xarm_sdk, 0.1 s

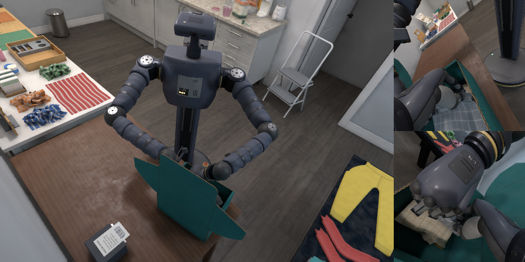R 604 56 116, 7 -3 -100, 48 88 1, 0, tips 18 39 124, 22 52 126, 5 48 125, -13 47 121, -28 48 109. L 510 106 115, -4 3 -100, 48 88 1, 0, tips 14 -38 124, 22 -50 126, 7 -50 126, -12 -47 122, -27 -49 109. Base. Camera 1125 51 1057, -71 2 -71, -9 99 11
right.set_servo_cartesian([603.7, 56.0, 115.6, 179.7, 4.3, 151.2])
right.set_gripper_position(0)
right.move_thumb(17.9, 38.6, 123.9)
right.move_index(22.0, 51.7, 126.1)
right.move_middle(4.7, 48.1, 124.6)
right.move_ring(-12.9, 47.3, 121.5)
right.move_little(-27.9, 48.5, 109.3)
left.set_servo_cartesian([510.1, 105.8, 115.2, 179.4, -2.7, 151.2])
left.set_gripper_position(0)
left.move_thumb(14.3, -37.9, 123.9)
left.move_index(21.7, -49.9, 125.5)
left.move_middle(7.3, -50.3, 125.5)
left.move_ring(-12.4, -47.4, 122.2)
left.move_little(-27.1, -49.3, 109.3)
base.move(0.0, 0.0, 0.0)

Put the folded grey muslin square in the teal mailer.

right.set_servo_cartesian([600.5, 50.7, 108.4, 180.4, 4.0, 151.2])
right.move_thumb(21.1, 77.7, 101.1)
right.move_index(18.0, 26.2, 112.9)
right.move_middle(4.9, 38.3, 119.0)
right.move_ring(-12.8, 47.5, 121.5)
right.move_little(-27.7, 49.2, 109.3)
left.set_servo_cartesian([507.3, 101.5, 109.0, 179.9, -3.2, 151.2])
left.move_thumb(20.5, -76.8, 101.7)
left.move_index(18.4, -25.9, 113.2)
left.move_middle(4.8, -38.1, 118.4)
left.move_ring(-12.2, -47.3, 121.8)
left.move_little(-27.1, -49.9, 109.2)
